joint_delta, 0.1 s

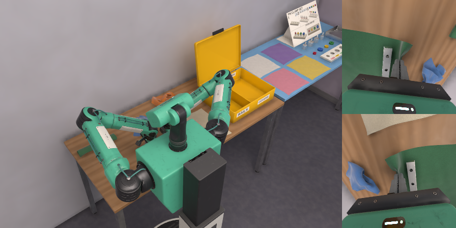R joints 99 52 -124 131 58 -64 -2, 471 -228 51, 29 0 -96, -96 0 -29, 2. L joints 102 -2 -120 107 74 -62 24, 467 -95 50, 30 -2 -96, 96 0 30, 2. Torso joints 615. Base. Camera -689 591 1519, 59 -44 -67, -61 -79 -1

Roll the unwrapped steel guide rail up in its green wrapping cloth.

R487511496541410475556498 L511481491529450475565503 B500500500
